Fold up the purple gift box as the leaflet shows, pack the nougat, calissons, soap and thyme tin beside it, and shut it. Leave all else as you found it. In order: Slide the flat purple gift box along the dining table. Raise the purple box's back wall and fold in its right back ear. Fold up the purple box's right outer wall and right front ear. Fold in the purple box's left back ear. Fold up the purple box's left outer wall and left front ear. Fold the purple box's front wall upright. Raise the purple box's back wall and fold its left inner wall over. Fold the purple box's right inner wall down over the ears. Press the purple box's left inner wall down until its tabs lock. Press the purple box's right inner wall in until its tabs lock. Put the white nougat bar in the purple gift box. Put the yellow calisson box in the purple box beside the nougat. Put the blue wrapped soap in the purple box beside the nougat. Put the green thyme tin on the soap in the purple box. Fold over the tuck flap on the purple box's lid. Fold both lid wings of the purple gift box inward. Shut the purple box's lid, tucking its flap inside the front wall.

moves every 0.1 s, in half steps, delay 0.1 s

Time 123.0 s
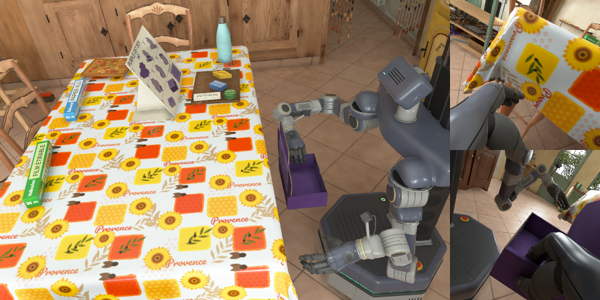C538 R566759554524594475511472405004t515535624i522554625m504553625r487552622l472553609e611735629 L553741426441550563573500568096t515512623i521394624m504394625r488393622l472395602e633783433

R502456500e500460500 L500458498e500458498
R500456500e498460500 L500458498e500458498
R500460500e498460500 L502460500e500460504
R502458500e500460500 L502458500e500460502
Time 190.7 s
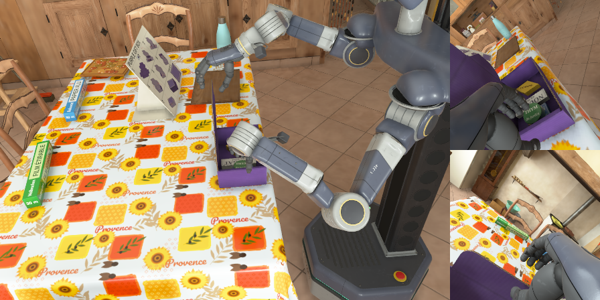C538 R481627492466594499406466497043t515518624i521576625m504576625r487576622l473579609e539609568 L504677461499599512507512401049t515485624i521421626m504421625r488421622l473419609e561669398

hold
R502516500500500496500t500505500i500495500m500495500r500494500l500494500 L500524512494504500500t500495500i500505500m500505500r500505500l500505500
R500532498500500492500 L499548522490506500500e492502510
R498536500500500490500i500495500m500495500r500494499l500494500 L499550518492504500500t500495500i500506500m500505500r500505500l500505500
R500530502500500492500t500504500i500495500m500495500r500494500l500495500 L500538508t500496500i500506500m500505500r500505500l500505500
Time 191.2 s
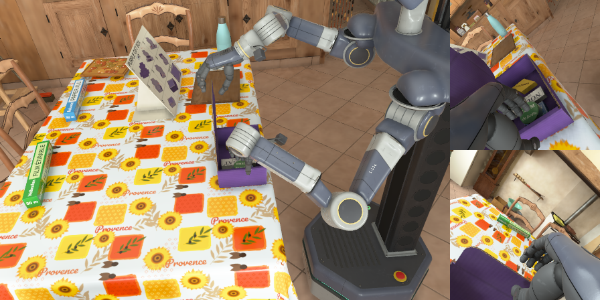C538 R481631491469595499405469497036t515521624i521572625m504572625r487572622l472574609e538610568 L503683463500600508504508400042t515482624i521425626m504425625r488424622l473423609e560669400

R502516500i500495500m500495500r500494500l500495500 L502522502t500496500i500506500m500505500r500505500l500505500
Rt500504500i500495500m500495500r500495500l500495500 L504506500500500500500t500496500i500506500m500505500r500505500l500505500
Rt500504500i500495500m500495500r500494500l500495500 Lt500496500i500506500m500505500r500506500l500505500
Rt500504500i500495500m500495500r500494500l500495500 Lt500496500i500506500m500505500r500505500l500505500
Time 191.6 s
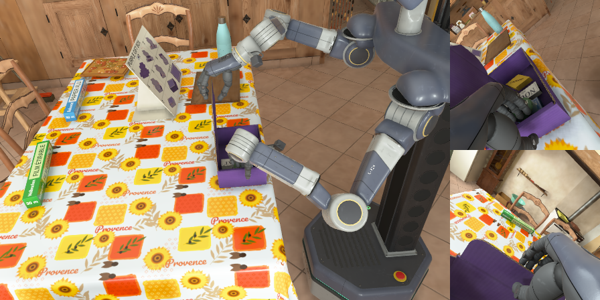C538 R481635491472596499404472496024t515526624i521565625m504565625r487564622l472567609e537613568 L503688463500600507504507400029t515476624i521433626m504432625r488431622l472430609e561671400

Rt500504500i500495500m500495500r500494500l500495500 Lt500496500i500506500m500505500r500506500l500505500
R502500502t500504500i500495500m500495500r500494500l500495500 Lt500495500i500507500m500506500r500506500l500505500
Rt500504500i500495500m500495500r500494500l500495500 Lt499495500i500507500m500506500r500506500l500505500
Rt500505500i500495500m500495500r500494500l500495500 Lt499495500i500507500m500506500r500506500l500505500
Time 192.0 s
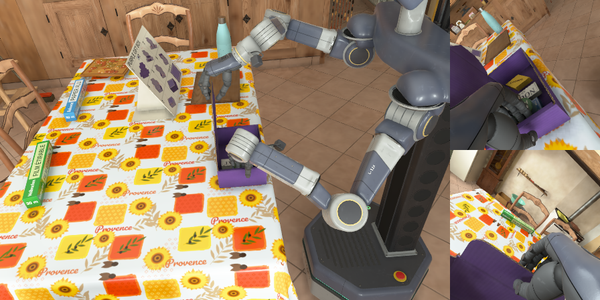C538 R481635491472596499404472496013t515531624i521559626m504559625r487556622l472560609e537613568 L503688463500600507504507400016t516471624i521441626m504439626r488439622l472436609e561671400

R504498502500500506500t500505500i500494500m500495500l500495500 Lt500495500i500507500m500506500r500506500l500505500
R508500502500500514500t500505500i500494500m500495500l500495500 Lt500495500i500502499m500506500r500506500l500505500
R510500500499500518500t500505500m500496500e504498512 L502506500t500495500m500506500r500506499l500505500
R510502500499500522500t500506498i500496498m500499499r501498499l501499500e504500512 L502510500t501492497i499509497m500502498r500502499l501509500
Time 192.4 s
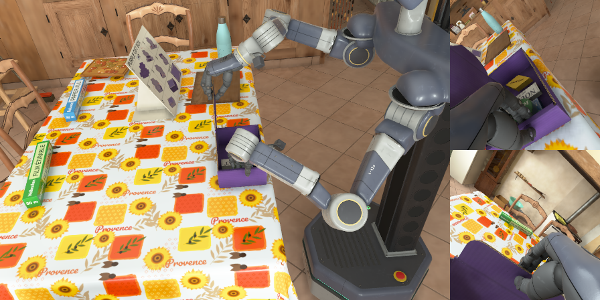C538 R481635491468595499406467496003t515535625i521553626m504553626r487552622l472555609e538613569 L503688464500600507504507400007t515467625i522445627m504444626r488445622l472442609e561671400

R512504502499500534500t502520492i499490495m500496497r501496498l501498500e504506516 Lt503478491i498516494m500505496r500504498
R516508502499502546500t504532484i498484492m500493495r501495498l501497499e502510514 L500508498t505465483i498522491m501509494r501505498
R518512503496502552500t504535481i498483491m500492495r501495497e500510508 Lt505463481i498522490r501505498l501503499
R520516503496500552500t504534482r501494497l501495498e498512500 L500506498i499522490l501504499
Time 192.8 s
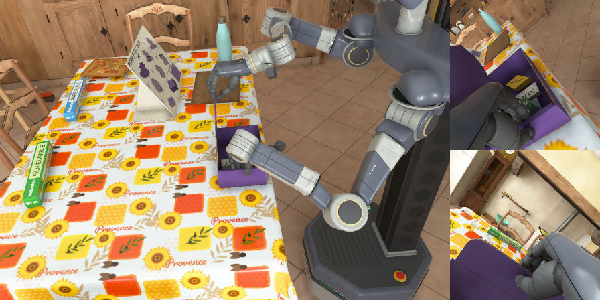C538 R483636492440580498420440497000t516538624i523550625m504551624r488552622l472556610e538614572 L503689464499600507503507400004t515466624i520447626m504446625r488446622l472448610e561672400

R524522501497500550500
R526530501497502550500t504533483m501492496r501494497 Lt505464482i498523489
R526538501497502550500t504532483i497482491 Ll502505498
R524544501497502550500e479540461
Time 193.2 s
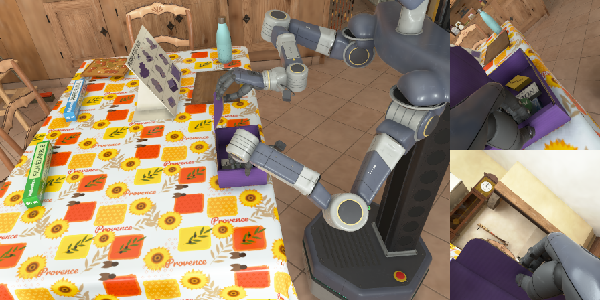C538 R488639492414552497448414497000t515539623i522551625m504551624r488552622l472556610e536619569 L503689464499600507503507400004t515465624i521447626m505446625r488446622l471448610e561672400

R522550501497502544500e481542455
R518552501497502538500e485562462
R510554500497502532500r500496498e489576476
R502554500497500528500e494578486 Le502500500
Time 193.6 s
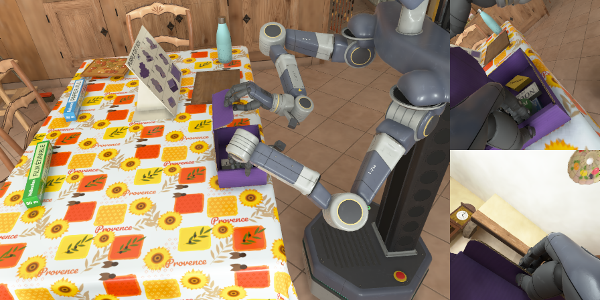C538 R492646492403524496476403499000t515539623i522551625m504551624r488551621l472552608e533627563 L503689464499600507502507400004t515466624i521447626m505446625r488446622l472449610e561672400

R494552500499500520500e500570492
R488548500500502512500e504564496
R488534500500502504500e504540502
R492522500502500498500e502516500
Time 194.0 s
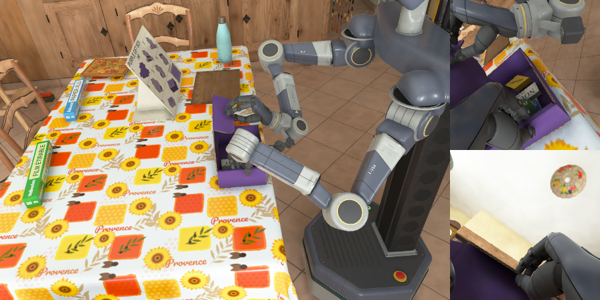C538 R492654492400506496494400500000t515538623i522551625m504553624r487551621l473551608e533641561 L503689464499600507502507400004t515466624i521447626m505446625r488446622l472449610e561671400

Rt505533482e502510502
hold
Lt504464482i498522490m500507497l502504498
Rt503525489i498485494m501492497r501497499 Lt502472489i498517493m500506498r500504498l502503499
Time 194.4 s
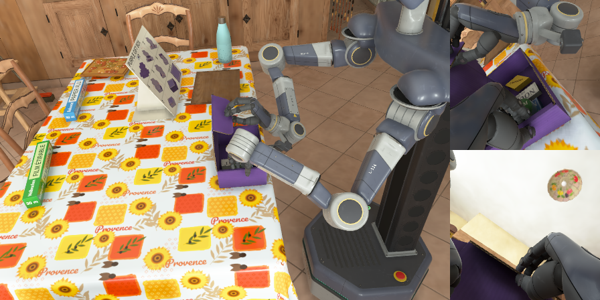C538 R491654492400503496497400500000t515539623i522552625m504554625r487552621l473551608e533643561 L503689464499600507502507400004t515466624i521447626m504446625r488446622l472449610e561671400

Rt501509497i499495498m500497499r500499500 Lt501490497i500506498m500502499r500501500l501501500
Rt500499500i500501500m500501500r500501500l500501500 Lt500501500i500499500m500499500r500499500l500499500
Rt500498500i500501500m500501500r500502499l500502500 Lt500502500i499497500m500498500r500498500
R498508500t500497499i500501499m500502499r500503499l500504500 Lt500503500i500497500m500497500r500496500l501499499
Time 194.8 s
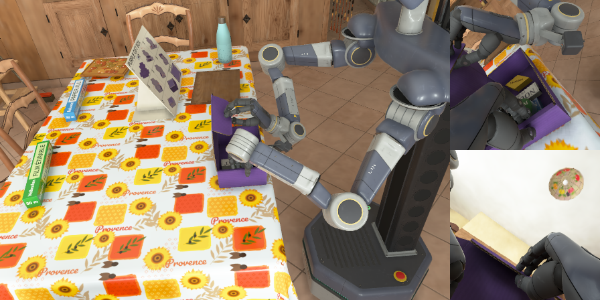C538 R491656492400505496495400500006t516536624i522556626m504557626r487555622l473552608e533643561 L503689464499600507503507400008t515468624i522445627m504445625r488445622l472447610e561672400

Rt500497500i500502499m500503499r500503500l499505500 Lt500503500i500496500m500496500r500496500
Rt500489500i500514499m500510499r500512500l500511501 Lt500510500i499486499m500488500r500489500l500480499
Rt500483501i499518498m500517499r499519501l499520501 Lt500515500i499483500m500487500r500485500l500470498
Ri499520498m501516499r500517500l499517501 Lt500510500i499484499m500486500l501480499
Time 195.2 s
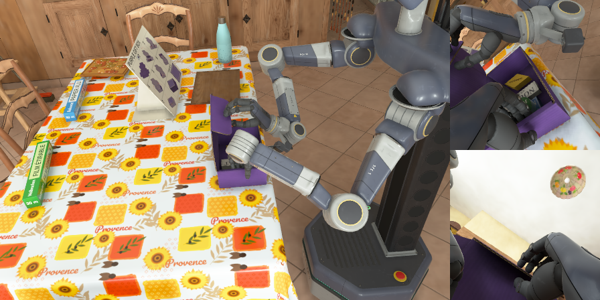C538 R491656491400506496494400500029t516526624i522570625m504569625r487568622l472565609e533643561 L503690463500600507504507400029t515478625i521433626m504434625r488434622l472429609e562672400

Ri499511499m501514499r501513499l500512500 Lm500490500r500490500l500492499
Ri499501500m501509499r501508499l500506500
Ri500496501m500503500r501504499l501503500 Ll499501501
Ri500495501m500495501r500499500l501501500
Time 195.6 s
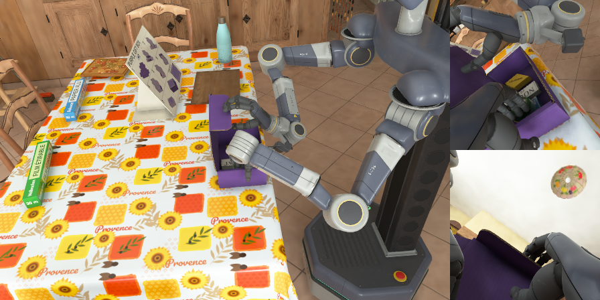C538 R491657491400507496493400499049t515518624i521580625m505583624r488582621l472578609e533643561 L503690463500600507504507400043t515482624i521424625m504424625r487424622l472421609e562672400

Ri500495501m499493501r500496501
Ri500494500r500495501
Ri500494500m500496500
R502500502500500498500l499500500
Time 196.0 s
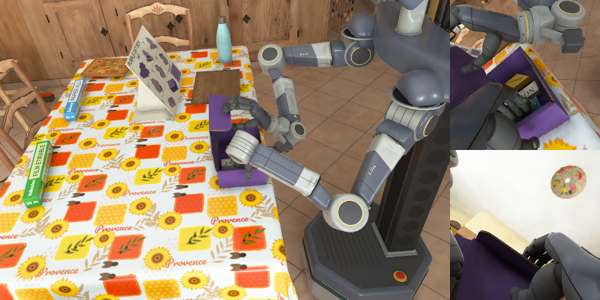C538 R491656491400506496494400500044t515517624i521577626m504577625r488577622l473579609e533643561 L503690463500600507504507400043t515482624i521424625m504424625r487424622l472422610e562672400

R508490502500496490500m500497501e505504520
R516480504501492482500i500496500e511506540
R518472505501490478500e513502548
R512464504503488478500e514494552
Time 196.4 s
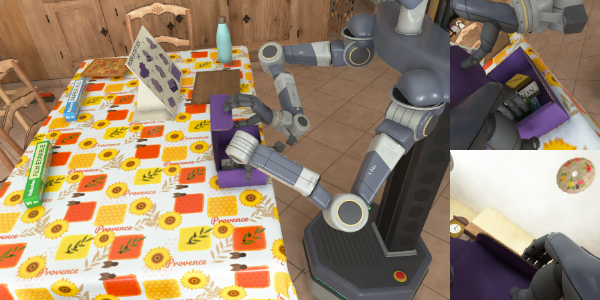C538 R493653492402518491482402499042t515517624i521574626m504575626r488576622l472578609e535644569 L503690464500600507504507400043t515482624i521424625m504424625r487424622l472422610e562672400

R506452504503486474500i500499499m500500499
R504442506503484470500m500501499 L502494500
R514440516497480470500i500502500 L502472500
R525448533487480472500i500503500m500501500e540464581 L502450500502498500500
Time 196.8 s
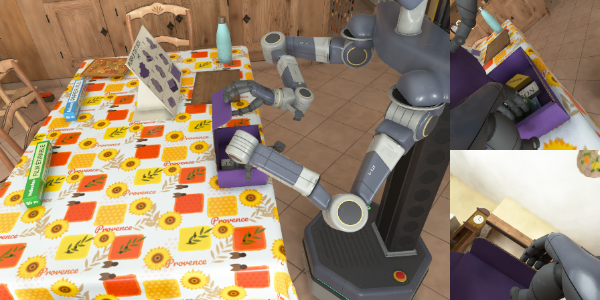C538 R495643493410539480461408494042t515518624i521573625m504575625r488576622l472578609e540636582 L503687463500600507504507400043t515482624i521424625m504424625r487424622l472422610e561671400

R530466561475480471500e567482606 L504444496512482498500e490484500
R529488587465480469500e604506631 L504452486524466495500e528518485
R521512605459482469500e642526636 L507464470532452493500
R513530614459484467500 L507470458536444493500
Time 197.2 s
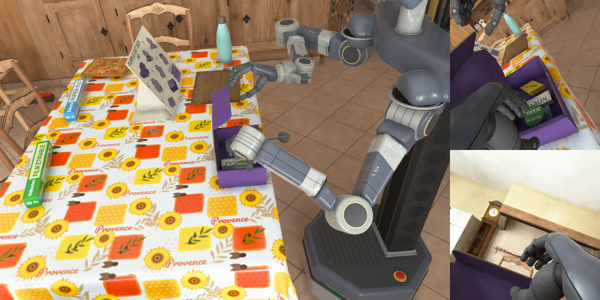C538 R501640510426551456441420508043t515518624i521575625m504575625r488576622l472578609e562636608 L504677461500597523527522406043t515482624i521424625m504424625r487424622l472422610e567674397

R505542618457484465500 L509472452542440491500
R501548618453484461500e688532560 L509472450546436489500
R483548606449484453500e631482530 L501472452547438479500
R456542585448486444500e550428511 L493470458549444469500e528520509
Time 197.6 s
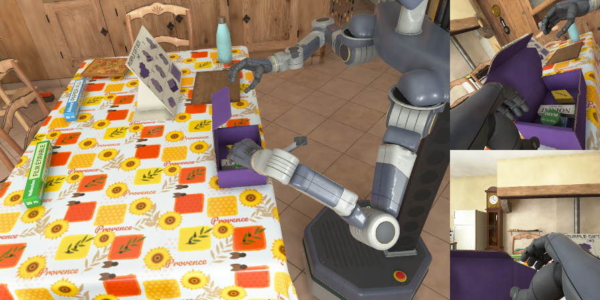C538 R501650534449550430418449523043t515518624i521575625m504575625r488576622l472578609e599641623 L505670451491585552568543441043t515482624i521424625m504424625r487424622l472422610e584688398

R420536564446490438500 L479472461551448463500e530524513
R389530547446490438500 L469476463553450462500
R403518531459492455500 L463476467553450462500
R454502515481498479500 L455474469553448462500
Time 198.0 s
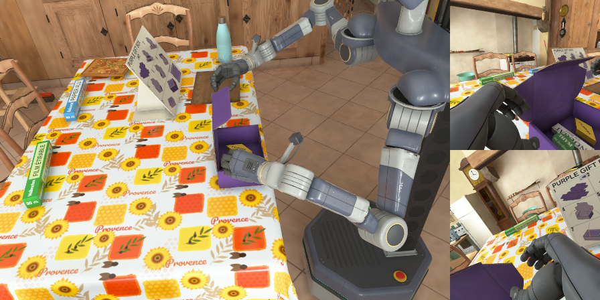C538 R481657544474535410404498527043t515518624i521575625m504575625r488576622l472579609e585617618 L497663444486561578594533490043t515482624i521424625m504424625r487424622l472422610e588692401

L449470470553448462500
L445470474553450462500
L452478483541460471500
L476492493520480487500
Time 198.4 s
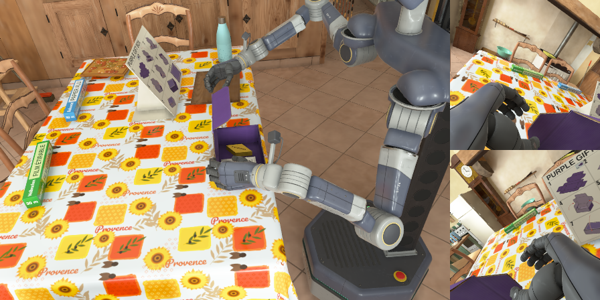C538 R481656545474534409404500527043t515518624i521576625m504575625r488576622l472579609e584616618 L485657439469536588595503532043t515482624i521424625m504424625r487424622l472422610e585692403

L496498498
hold
L504498500
hold
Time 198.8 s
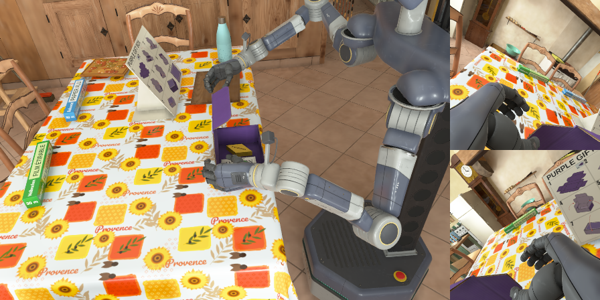C538 R481656544474534409404500527043t515518624i521576625m504575625r488576622l472579609e584616618 L484656439468534588594501534043t515482624i521424625m504424625r487424622l472422610e585692403

R500500498t500504500i500497500m500496500r500496500l500496500 L502500504t500495500i500504500m500504500r500505500l500503500
R498504484498502502500t500505500i500496500r500495500l500495500 L498506516502500500500t500494500i500505500m500505500r500506500l500504500
R497508470494502502500m500495500r500495500l500495500 L493510530506500502500i500505500m500505500r500506500l500504500e502506510
R497512462494502502500t499504500i500496500m500495500r500495500l500495500 L491512538508500502500t500495500i500505500m500505500r500506500l500504500
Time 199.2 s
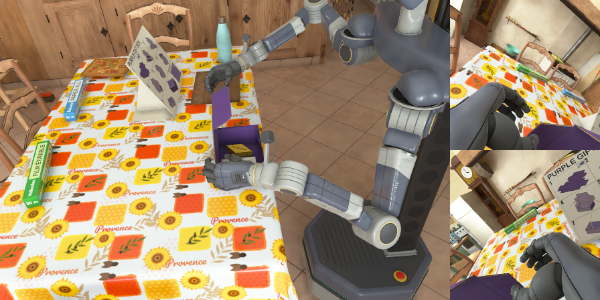C538 R480657541473532409404500528035t516522624i521572625m504571625r488572622l472574609e583621618 L483658442467532589594500534033t515477624i521429625m504429625r487429622l472425610e585693404

R495512462494502504500t499504500i500496500m500496500r500495500l500495500 L491512536508500502500t500496500i500505500m500505500r500506500l500504500
R495512462492502504500t500504500i500496500m500495500r500495500l500495500 L493512536506500502500t500496500i500505500m500505500r500506500l500505500
R497510464492502502500t500504500i500496500m500495500r500495500l500495500 L493510534506498502500t500496500i500505500m500505500r500506500l500505500
R501504478t500504500i500496500m500495500r500495500l500495500 L497504520t500495500i500505500m500505500r500506500l500505500
